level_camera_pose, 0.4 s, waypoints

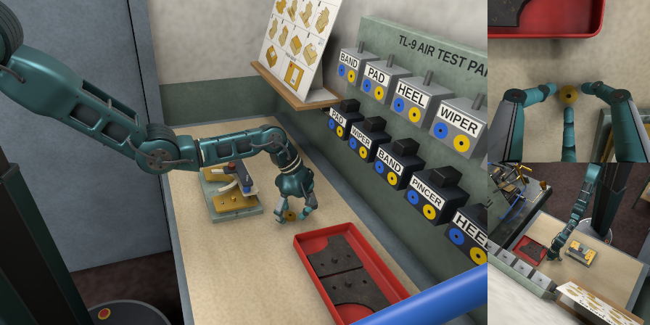R 136 622 648, 0 100 1, -97 0 23, 47, tips 0 -32 153, 28 16 153, -28 16 153. Base. Camera 655, 1 57 82, 100 -1 0
R534656412500600501403500523047t500500500i500500500m500500500 B500500500

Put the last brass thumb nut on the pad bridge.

Ri500500499
